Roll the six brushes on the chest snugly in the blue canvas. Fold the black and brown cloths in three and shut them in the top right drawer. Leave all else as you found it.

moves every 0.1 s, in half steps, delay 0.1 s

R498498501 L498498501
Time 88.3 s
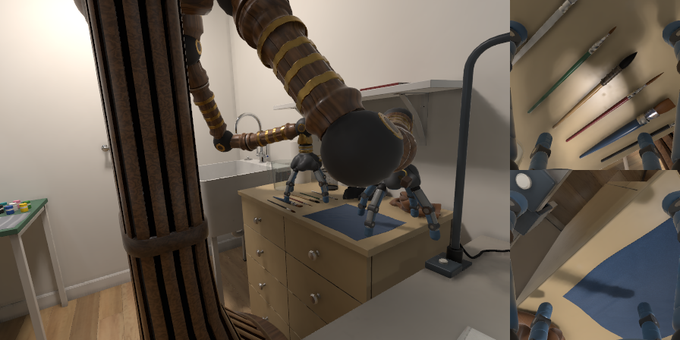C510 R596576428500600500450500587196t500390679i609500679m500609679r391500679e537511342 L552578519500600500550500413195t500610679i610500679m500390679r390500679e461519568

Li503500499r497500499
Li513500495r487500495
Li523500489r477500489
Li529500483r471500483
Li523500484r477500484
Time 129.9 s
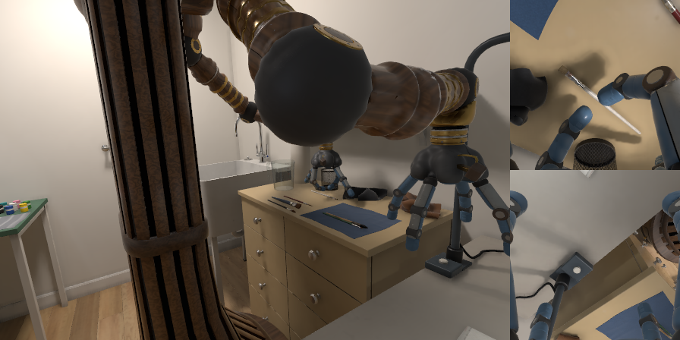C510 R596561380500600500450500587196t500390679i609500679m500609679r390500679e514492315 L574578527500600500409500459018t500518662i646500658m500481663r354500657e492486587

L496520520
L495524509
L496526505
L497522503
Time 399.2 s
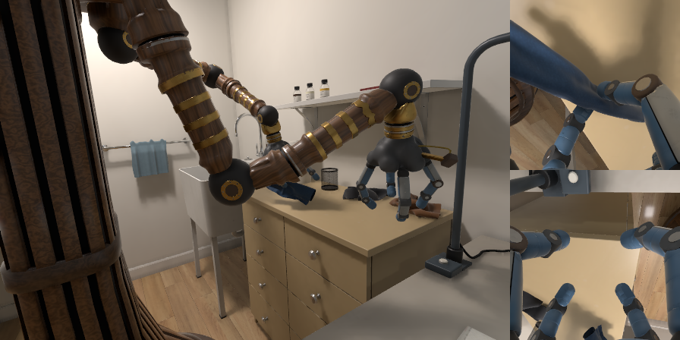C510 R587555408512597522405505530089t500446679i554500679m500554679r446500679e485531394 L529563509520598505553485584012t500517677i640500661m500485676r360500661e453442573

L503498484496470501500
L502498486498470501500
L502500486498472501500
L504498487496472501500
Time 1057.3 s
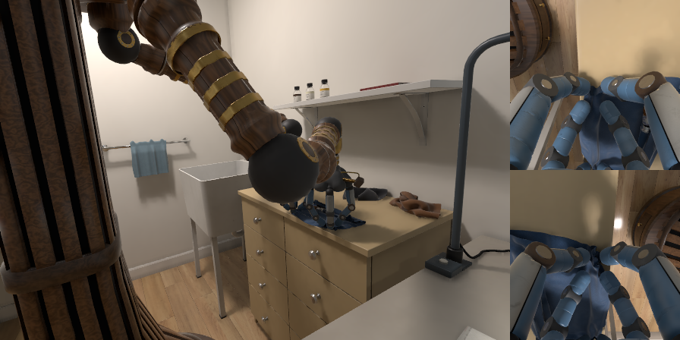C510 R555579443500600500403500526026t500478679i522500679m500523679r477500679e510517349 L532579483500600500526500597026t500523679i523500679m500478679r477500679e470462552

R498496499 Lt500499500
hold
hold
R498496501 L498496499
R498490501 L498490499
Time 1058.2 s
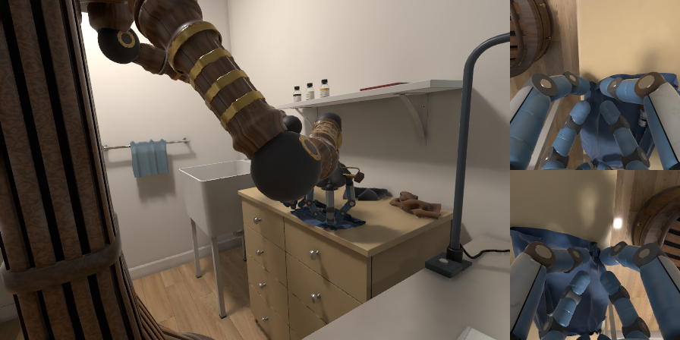C510 R555573443500600500403500526026t500478679i522500679m500523679r477500679e511516349 L533573483500600500526500597025t500522679i523500679m500477679r477500679e470458554

R503470503 L503468503
R510470507 L511470505
R519470514 L520472510
R528474519 L531474515
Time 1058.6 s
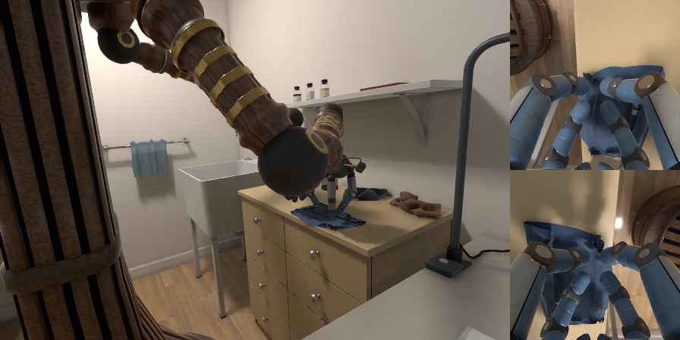C510 R558568444500600500403500526026t500478679i522500679m500523679r477500679e515514350 L535568484500600500526500597025t500522679i523500679m500477679r477500679e470455554

R533478522 L536476519
R537480523 L538480520e514488489
R538484526 L541484518e514488487
R537490523 L541490516
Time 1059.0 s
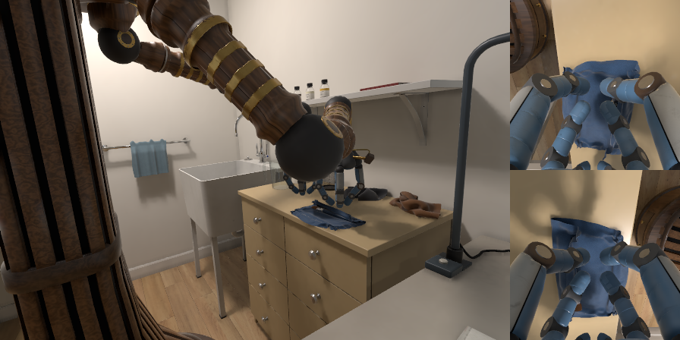C510 R566564450500600500403500526026t500478679i522500679m500523679r477500679e523509356 L544564488500600500526500597025t500522679i523500679m500477679r477500679e473452553

R535494523 L537494517
R533496522 L535498516
R533496522 L535498515
R531498522 L535498515
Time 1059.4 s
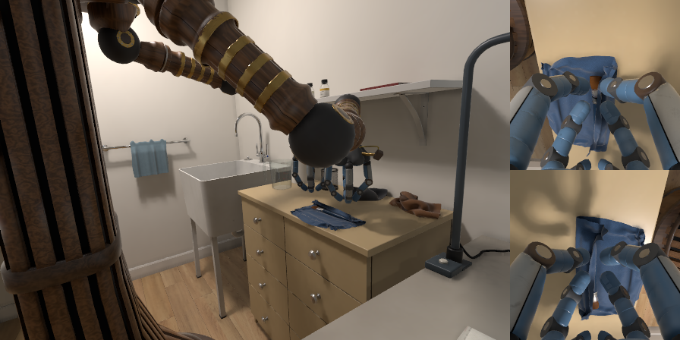C510 R574564455500600500403500526026t500478679i522500679m500523679r477500679e529505362 L553563492500600500526501597025t500522679i523500679m500477679r477500679e475453550

R532498520 L533498514
R528498519 L530498513e514500481
R521498514 L524498509
R516496511 L519498508
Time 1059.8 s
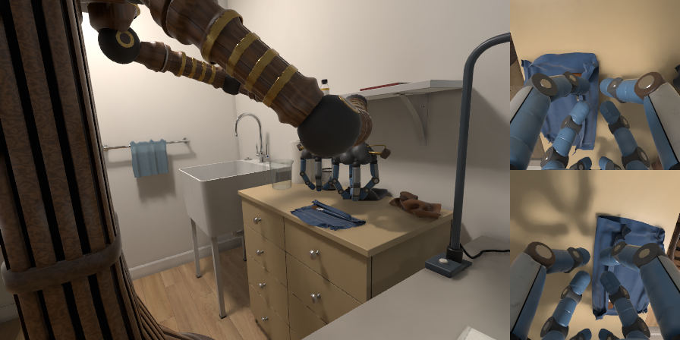C510 R581564459500600500403500526026t500478679i522500679m500523679r477500679e533502366 L560563494500600500526501597025t500522679i523500679m500477679r477500679e478453546

R512496510 L513498506
hold
hold
hold
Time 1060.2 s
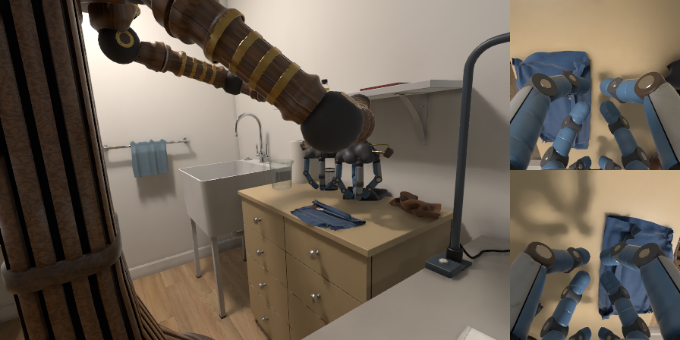C510 R583563460500600500403500526026t500478679i522500679m500523679r477500679e534501368 L562563495500600500526500597025t500522679i523500679m500477679r477500679e479453545

R492498498 L494498498501500498500
R489500495502500499500 L489500495
R483502493503500497500 L484500491501500496500
R480500490502500494500 L481500486502500494500
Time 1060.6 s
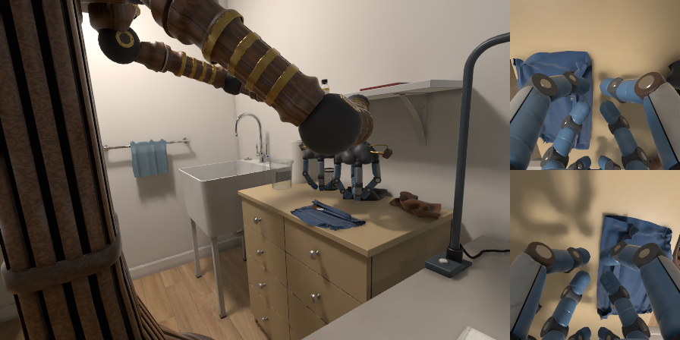C510 R581564459501600501403501526026t500478679i522500679m500523679r477500679e532503365 L561564494501600500526499597025t500522679i523500679m500477679r477500679e478453546

R474502488502500494500 L477502485504500495500
R473506486504500495500 L473506484504500495500
R473508486504500495500 L473508484504500493500e499498502
R470508487502500494500 L473508484504500493500
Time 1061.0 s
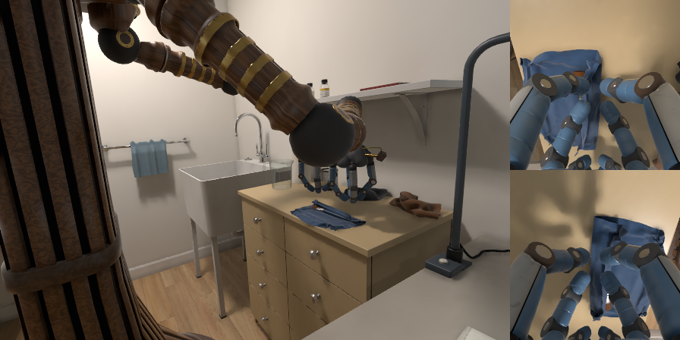C510 R575565455506600504404505526026t500478679i522500679m500523679r477500679e526507360 L556565490507600504526495596025t500522679i523500679m500477679r477500679e477453548

R470510487502500492500 L472510483502500494500
R471512485504500495500 L469512487501500496500
R471514485503500497500 L470514487504500495500
R471516485502500494500 L471518485504500495500
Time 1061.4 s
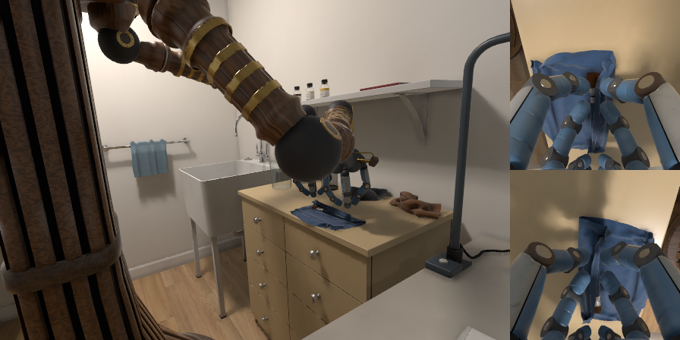C510 R570568453510599506404508526026t500478679i522500679m500523679r477500679e519512355 L551568487510599506526492596025t500522679i523500679m500477679r477500679e475454549

R472520488502500494500 L471520485502500494500
R477522487501500496500 L475520486502500494500
R480522490501500496500 L480522490503500497500e502510492
R485522494504500495500 L485524494503500497500
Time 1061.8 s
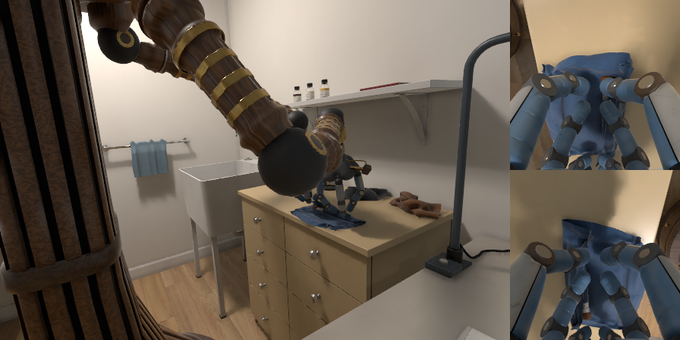C510 R566573450514599508404511526026t500478679i522500679m500523679r477500679e512516351 L546573484514599507525489596025t500522679i523500679m500477679r477500679e475456549

R489524495 L492524498
R492524498 L492526498
R496522499 L494524500
R496520501 L496520501
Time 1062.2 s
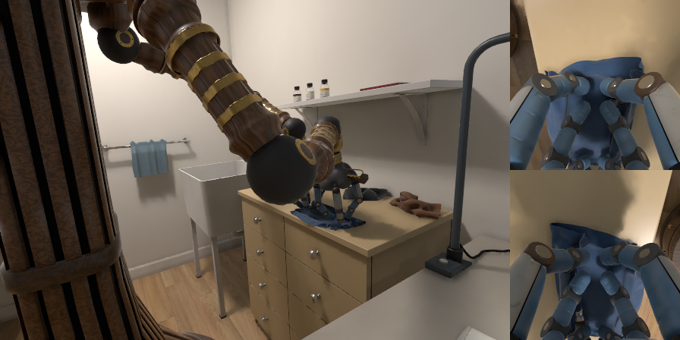C510 R565579449515598509404512527026t500478679i522500679m500523679r477500679e509518349 L545579484515599508525488596025t500522679i523500679m500477679r477500679e474460548

R496516499 L498514501
R496510499 L498510499
R496504499 L497504497
R494502498 L494502498
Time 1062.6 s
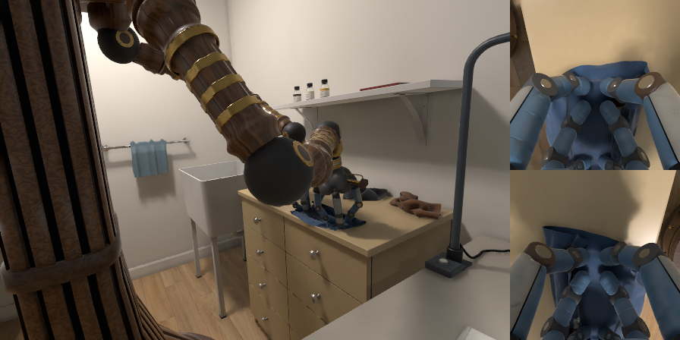C510 R564581449515598509404512527025t500478679i522499678m499522678r477500679e508518349 L545581484515599508525488596024t500522679i522501679m500478679r477500679e474461547

R492502498m501501501 L492502498
R490502497i502501501 L489502495m501498501
R488500497i503502502m502502502 L487502494i502498501
R487500494m502503502 L487500494i503498501m502497501
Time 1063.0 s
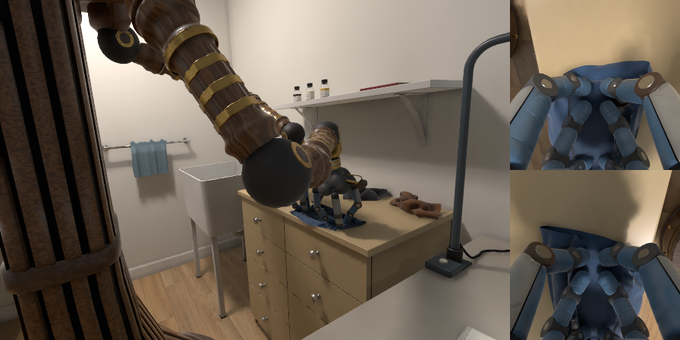C510 R563581448515598509404512527024t500478679i521499678m499521678r477500679e507519348 L543581483515599508525488596023t500522679i521501678m499479678r477500679e474462547

R487500494i504502502 L487500494m502496501
R487502496i504502502m502504502 L487502494i504499501
R487502496 L487502494i504499502e502498499
R487502494i505502502m502505502 L487500496m501496502
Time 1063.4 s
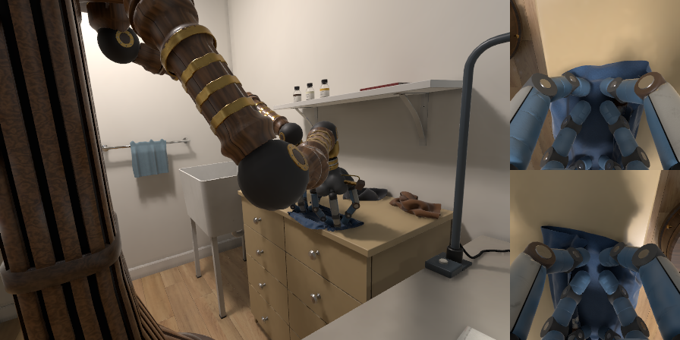C510 R561581447515598509404512527024t500478679i521500678m500521678r477500679e505519347 L541581482515599508525488596024t500522679i521500678m500478678r477500679e474462547

R487502494i505502503 L487500496
R487502494i506501503m502505503 L487502496i504499502
R488502497m501505503 L489502495
Rm501505503 L490502497
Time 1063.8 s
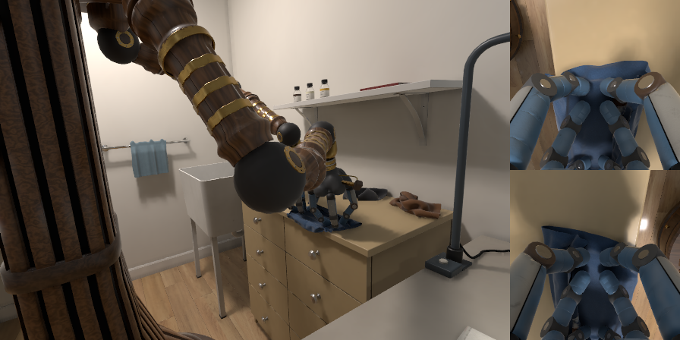C510 R559581446515598509404512527024t500478679i522500679m500521679r477500679e504520346 L540581480515599508525488596026t500522679i522500678m500477679r477500679e474461548

Rm501506502
Ri506501502
Ri507501503
Rm501507503 Lm502497502
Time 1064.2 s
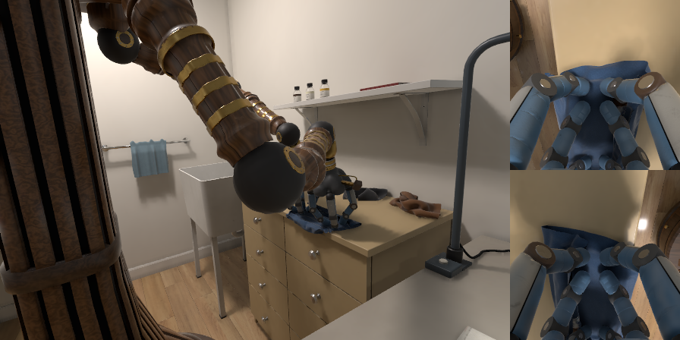C510 R559581446515598509404512527025t500478679i522500678m500522678r477500679e504520346 L539581480515599508525488596026t500522679i522500678m500477679r477500679e474462548

Li504500502
Re483512514
Re465526525
R494504500i507501503e457530531
Re457530533
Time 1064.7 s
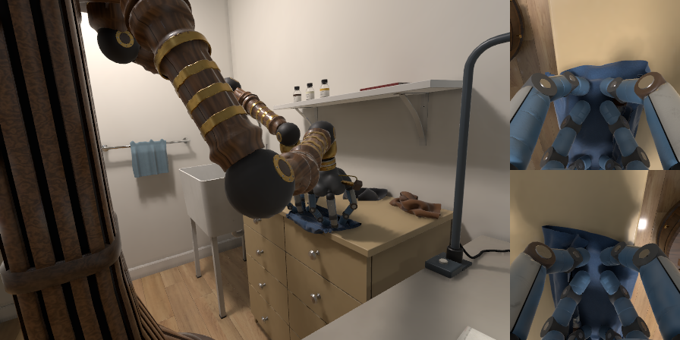C510 R559581446515598509404512527026t500478679i522500679m500523679r477500679e498524349 L539581480515599508525488596025t500522679i523500679m500477679r477500679e474461548

Re456528535
Re458526538 Li504500502
Re457524540
Ri507502503e459524540
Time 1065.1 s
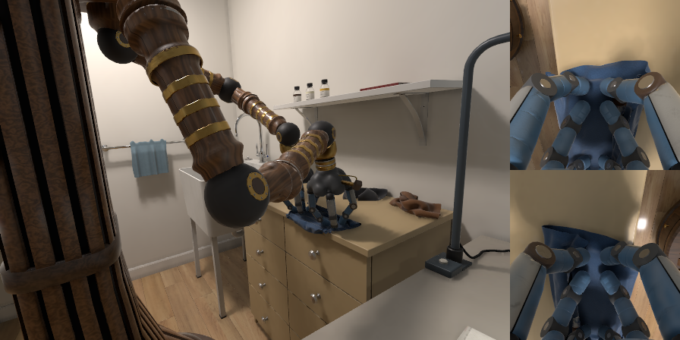C510 R559581446515598509404512527026t500478679i523500679m500523679r477500679e488530356 L539581480515599508525488596025t500522679i523500679m500477679r477500679e474461548

Re461522541
Re461518541
Re463514541
Re465514542 Lm501497501
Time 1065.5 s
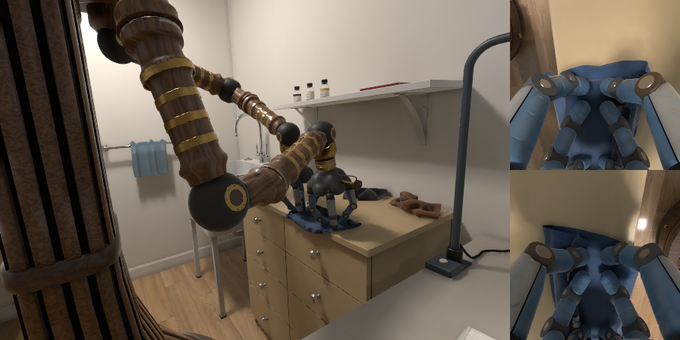C510 R559581446515598509404512527026t500478679i523500679m501523679r477500679e479534364 L539581480515599508525488596026t500522679i523500679m500477679r477500679e474461548

Re467512540
Rm500506502e470510537
Re476506533
Rm500505502e479506529
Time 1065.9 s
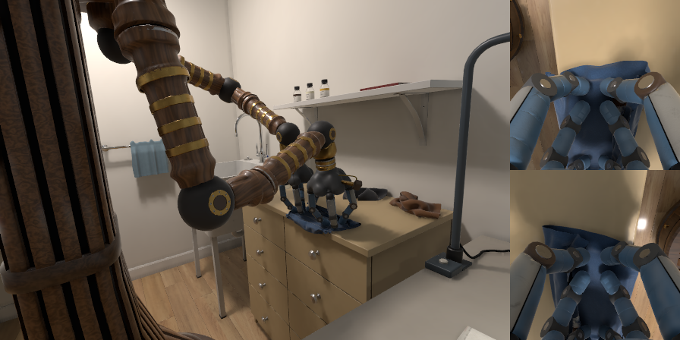C510 R559581446515598509404512527027t500478679i523500679m500524679r477500679e473536372 L539581480515599508525488596026t500522679i523500679m500477679r477500679e474461548

Re482504526
Re485504523
Re488502519
Re491502516
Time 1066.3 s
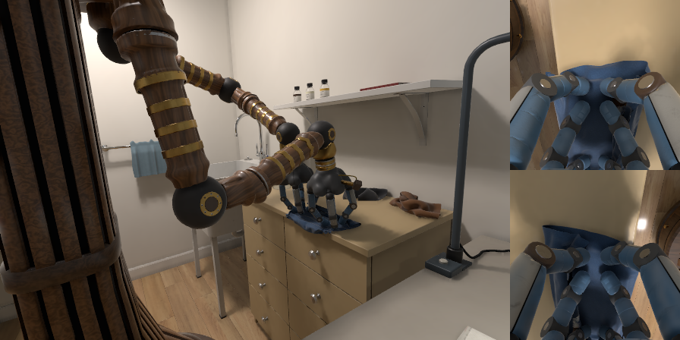C510 R559581446515598509404512526027t500478679i523500679m500524679r477500679e469537377 L539581480515599508525488596026t500522679i523500679m500477679r477500679e474461548

Rm499504502e492500514
Ri506502502
Rm499503502e495500511
Lm500498501
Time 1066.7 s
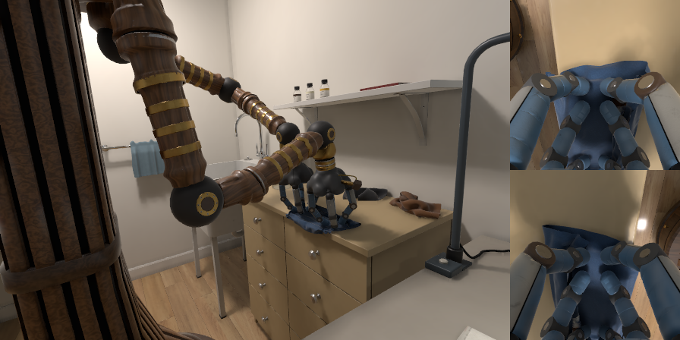C510 R559581446515598509404512526026t500478679i524500679m500523679r477500679e467537380 L539581480515599508525488596026t500522679i523500679m500477679r477500679e474461548

Re495500509
Ri505502503
Ri504502503m499503502
Re498502508
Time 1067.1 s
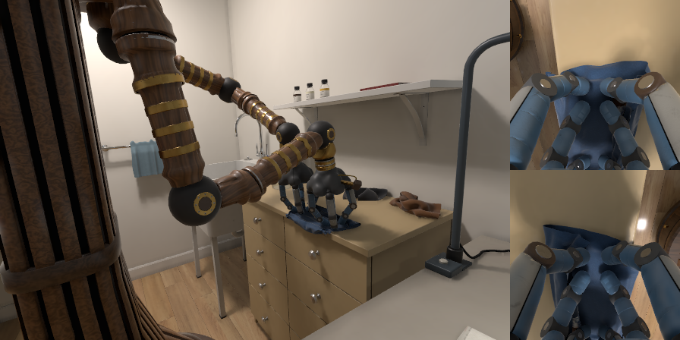C510 R559580446515598509404512527026t500478679i524500679m500523679r477500679e466537381 L539581480515599508525488596026t500522679i523500679m500477679r477500679e474461548

Ri504501502
hold
Re496500507 Lm501499501
Ri504501502m499502501
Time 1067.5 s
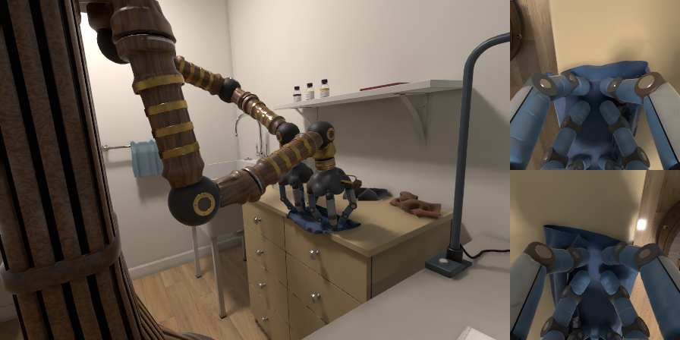C510 R559580446515598509404512527026t500478679i524501679m500523680r477500679e465537382 L539581480515599508525488596026t500522679i523500679m500477679r477500679e474461548

hold
hold
Ri503501502e498500508
Ri503501501
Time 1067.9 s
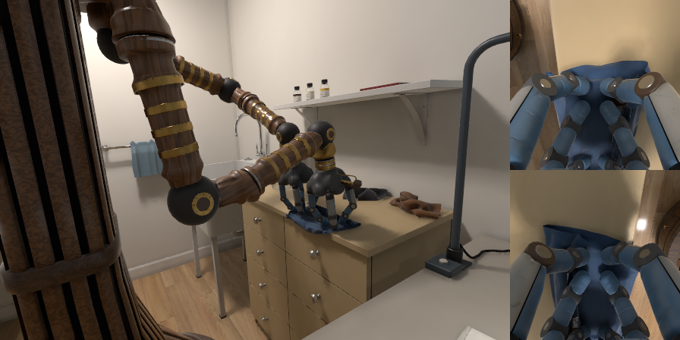C510 R559580446515598509404512527026t500477679i523500679m500523679r477500679e465537383 L539581480515599508525489596026t500522679i523500679m500477679r477500679e474462548

Li505500502
Lm500498501
hold
hold
Ri502501501m500502500e496498507
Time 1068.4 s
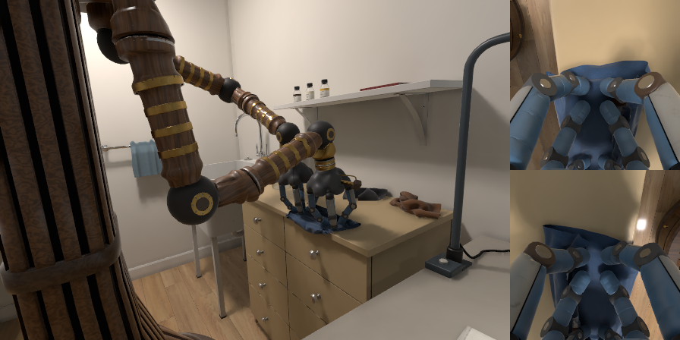C510 R559581446515598509404512527026t500478679i524500679m500523679r477500679e464537383 L539581480515599508525489596026t500522679i523500679m500477679r477500679e474462548

hold
hold
Li504499502
R498504499
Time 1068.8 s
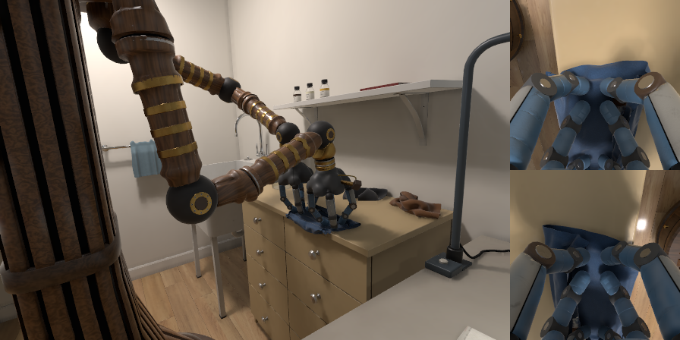C510 R559581446515598509404512527026t500478679i523500679m500523679r477500679e464537384 L539581480515599508525489596026t500522679i523500679m500477679r477500679e474461548

hold
Rt500497500i505501502m500504501r498500500e498500508 Lt500502500i506499502m500496501r498500500
R496498499501500498500t500492500i511500502m500510501r492500500 L496496499501500498500t500508500i513499502m500490501r493500500
R494490498501500496500t500487500i518500501m500517501r487500500 L494488498503500497500t500513500i520499501m500483500r487500500
R493478496504500495500t500490500i519500501m500517500 L494480498504500495500i519500500r489500500
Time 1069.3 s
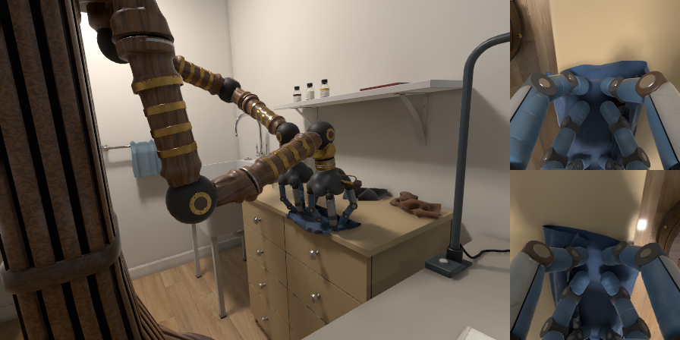C510 R559580446516598509404513526037t500472679i527500679m500528679r473500679e462537385 L539580480515598508525488596036t500527679i529499680m500472680r473500679e474461548

R493472496504500495500i509500500m500507500 L492472498504500493500i507501499m500494499
R491474495504500493500i500500499m500499500 L491472495504500493500i498501499m500501500
R489480495507500492500i495500499m500496500 L491478495503502490500i494500499m500502500
R487488494509498490500 L487488494504502487500
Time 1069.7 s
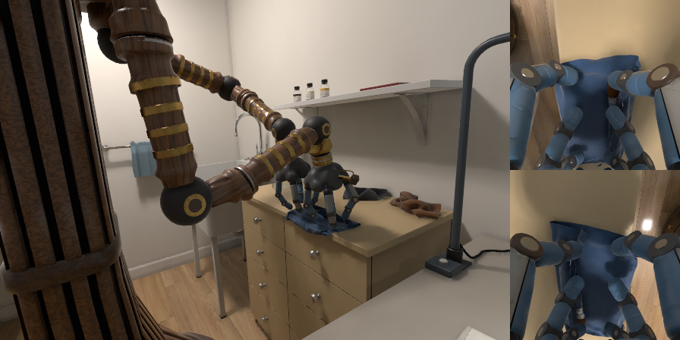C510 R557575445520597512405517527054t500464679i539501679m500538679r464500679e458538382 L538575480520597511524484596053t500536679i540500679m500463679r464500679e473458550

R483492493512498489500 L483494493505502485500
R478494491514498487500 L479494487503502482500i499500500
R476494491514496487500 L477494485503504482500e492508506
R472496490514496487500 L473496484504504480500e493510504
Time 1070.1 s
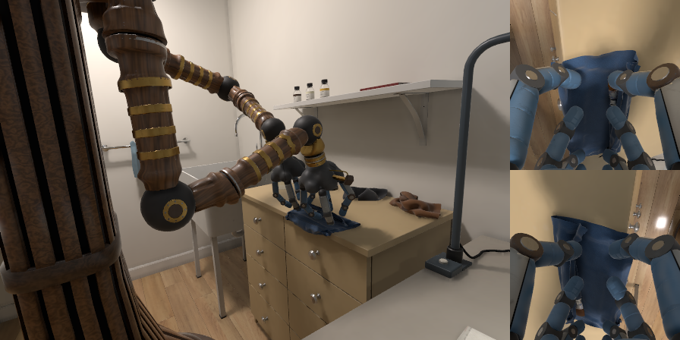C510 R553573444529593522406523527052t500464679i536501679m500536679r464500679e448538376 L534573477534593513524478594052t500536679i536500679m500464679r464500679e471460552

R469498491517496486500 L476496483504502480500
R469498491517498486500 L474498482502502480500
R470498489516498488500 L474498482504504480500
R472498490514496487500 L474500482504504480500
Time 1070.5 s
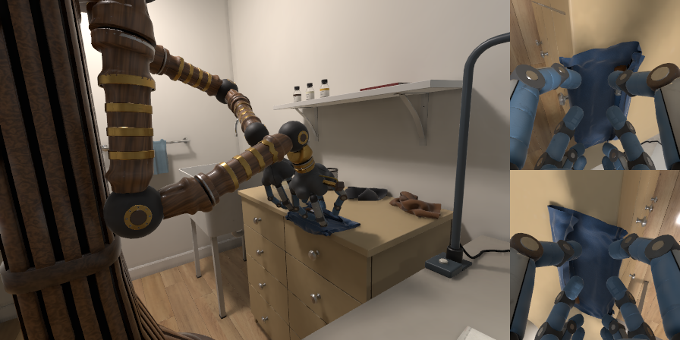C510 R548573442536588532408527528052t500464679i536501679m500536679r464500679e434536368 L530572474546588514523473594052t500536679i536500679m500464679r464500679e469464552

R473500492515496486500 L476500483504504480500
R473502492517498486500 L478502483504504480500
R475502493514496487500 L480502484504504480500
R474506495514496487500 L482506484504504480500
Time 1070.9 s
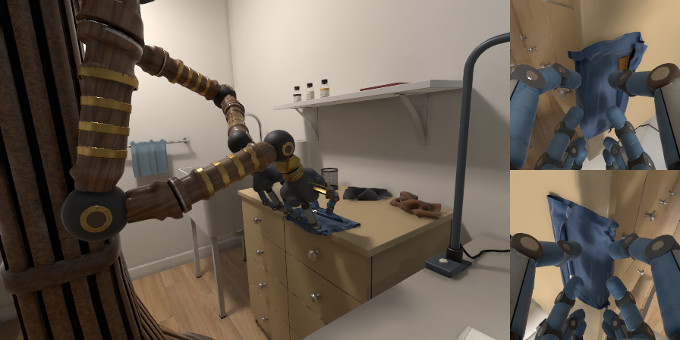C510 R542572441543579544410534528052t500464679i536501679m500536679r464500679e421533361 L526572470560578515521467592052t500536679i536500679m500464679r464500679e467470551

R474510497515496486500 L481510486505504483500
R474514495515494486500 L481514486506504481500
R476516495515494486500 L482518484506504481500
R478520496515496486500 L483520487506504481500
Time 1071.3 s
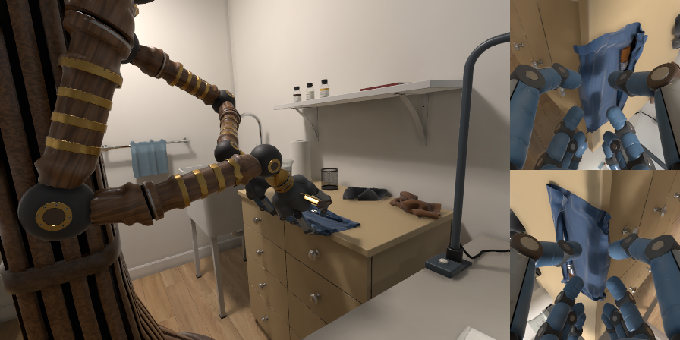C510 R537575440549569553413540529052t500464679i536501679m500536679r464500679e411528354 L522575467571569515519460590052t500536679i536500679m500464679r464500679e466477547

R478522496515496486500 L485522487506504481500
R482524499513496485500e488482457 L486524490505504483500e501528475
R488524499512496487500e502486451 L490524493505506483500
R493524496512496489500e515490450 L495522496505504485500
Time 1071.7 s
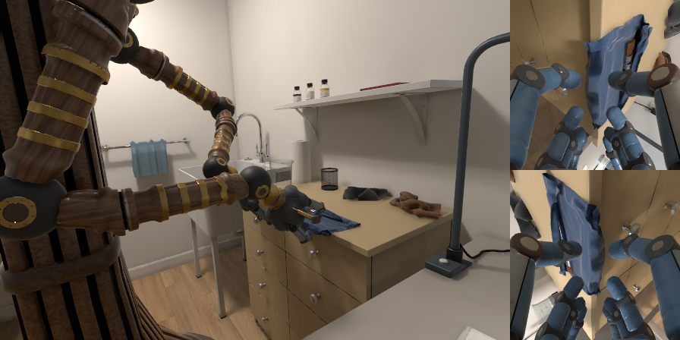C510 R534580440554558561416546530052t500464679i536501679m500536679r464500679e408524344 L520579465580558515516454588052t500536679i536500679m500464679r464500679e465484542

R495522496510496488500e523492450 L496522499504504487500
R496522499509496490500e528494454 L496522501503504488500
R498520499507496492500e531494457 L496522501503504490500
R499518498506498493500e532496463 L496518499500502492500
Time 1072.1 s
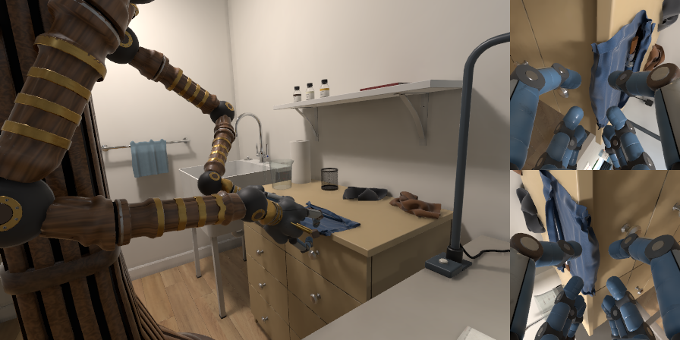C510 R534584440555551566418549531052t500464679i536501679m500536679r464500679e413522334 L520584464585551514515451586052t500536679i536500679m500464679r464500679e464488538

R496516499504498495500e528496469 L498514499502502494500
L498508501501502496500
R498502499
hold
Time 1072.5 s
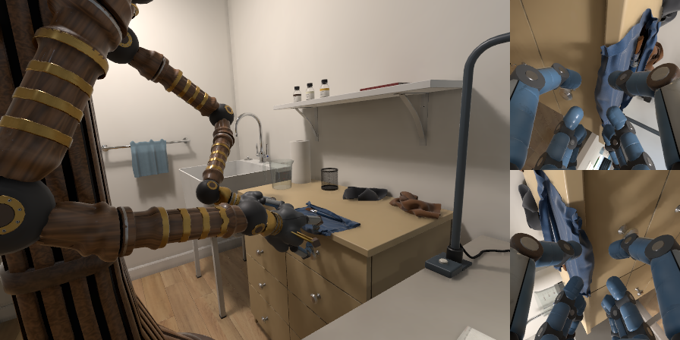C510 R534587440556548568420551531052t500464679i536501679m500536679r464500679e417522330 L520586464587548513514450585052t500536679i536500679m500464679r464500679e464490537

hold
R498498499501502498500t500498500i502499500m500502500r498500500 L498500501502498501500t500502500i502500500m500498500r498500500
R501498498501504498500t500492500i508499500m500508500r492500500e498500501 L495500503502496499500t500508500i508500500m500493500r492500500
R502500494499506496500e494500505 L494500505504494499500m500493500
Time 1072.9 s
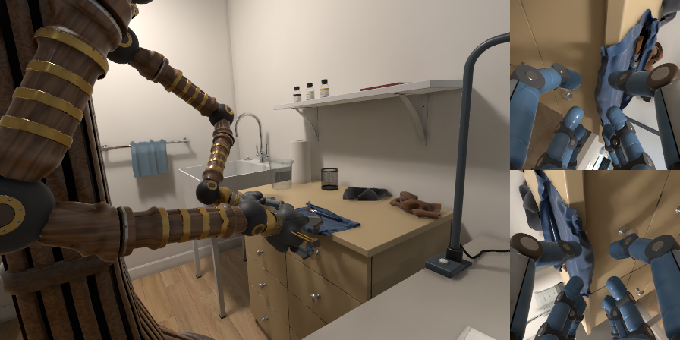C510 R534587440557547567420551532054t500463679i537500679m500537679r463500679e417522330 L520586465587548515513449585054t500537679i537500679m500463679r463500679e464491537

R502500494499508496500i506500500 L493500508504492499500
R502500494498510493500m500502500e479502523 L495502511507490498500
R504500495498510493500 L495502511507490496500
R504502495498512493500 L495502509507488496500
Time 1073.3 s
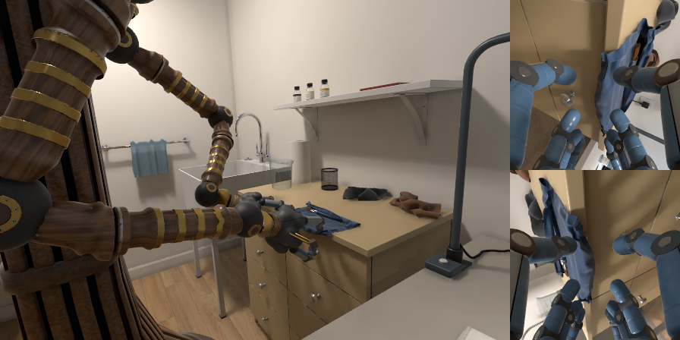C510 R535587438563545563424555536068t500457679i544500679m500544679r456500679e412522334 L519587467586546522508446584067t500544679i544500679m500457679r456500679e462494534

R504502493498512491500 L497502512509486498500
R506500495498512491500 L497502510509488498500
R505500497498512491500 L498502508507488496500
R506500500496512491500 L500500508507488496500e486524483
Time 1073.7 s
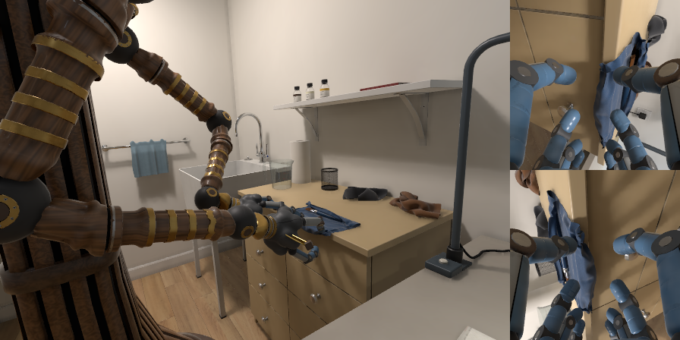C510 R537587437572542556432560543068t500456679i544500679m500544679r456500679e405522343 L519588470584542534498440580067t500544679i544500679m500457679r456500679e461498531

R506500500496512491500 L500500506509488498500e479528486
R506500502498514493500 L504500507509488498500e477530485
R505500504498512493500 L505500506507488496500
R510498507498508493500e493506538 L508500507505492497500e489518488
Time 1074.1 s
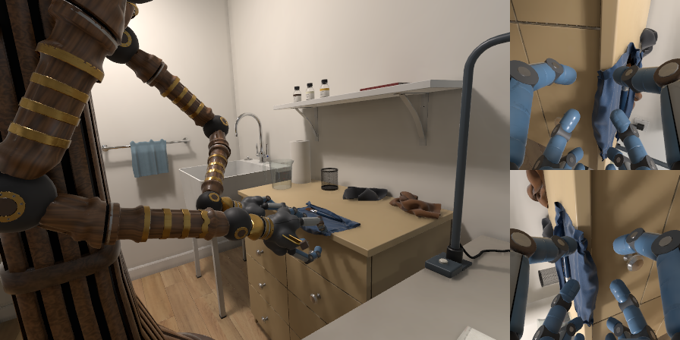C510 R539588437579538548440565547068t500456679i544500679m500544679r456500679e399523356 L520588472581538544490435576067t500544679i544500679m500457679r456500679e457504527

R516498509 L514498508502496499500
R523500513 L523498513
R527500516 L529498515
R527498516 L528500517
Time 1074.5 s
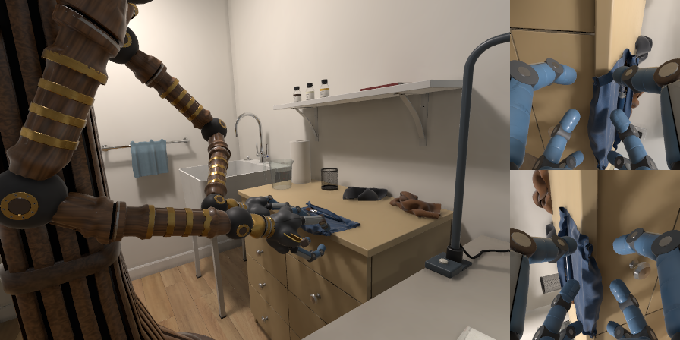C510 R544588439580537546442566548068t500456679i544500679m500544679r456500679e402525360 L524588474581537546488435575067t500544679i544500679m500457679r456500679e457504528

R525498516 L525500516
R518498511 L518498511
R512498508 L512498508
R505498504
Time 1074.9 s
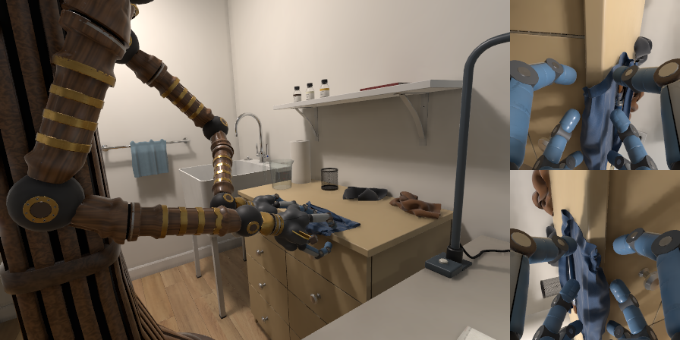C510 R549588442580537546442566548068t500456679i544500679m500544679r456500679e406528362 L529588477581538546488435575067t500544679i544500679m500457679r456500679e458502529

R502498501 L499498502
hold
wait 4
L501500498
R500500500
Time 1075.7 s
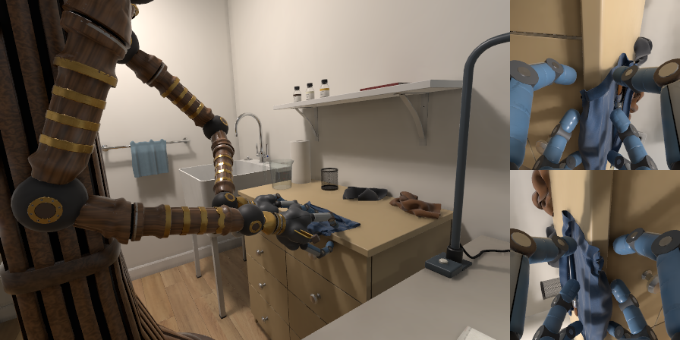C510 R549587443580537546442566548068t500456679i544500679m500544679r456500679e406528362 L530588477581538546488435575067t500544679i544500679m500457679r456500679e458502529

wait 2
R498498499
Rt500503500i498500500m500496500r504500499 L498498499t500497500i497500500m500504500r504500500
R498496499t500509500i492500500m500491500r510500499 L498496499t500491500i491500500m500509500r509500500
Rt500512500i489500500m500488500r513500500 L498494499t500488500i488500500m500512500r512500500
